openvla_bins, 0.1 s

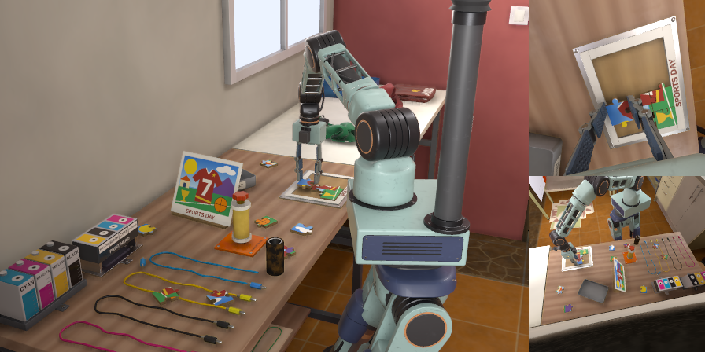R 145 -1 2013, 1 93 37, 90 15 -40, 47. Base. Camera 795, -1 -93 -37

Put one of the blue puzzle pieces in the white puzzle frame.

128 129 128 128 128 128 78 128 128 128
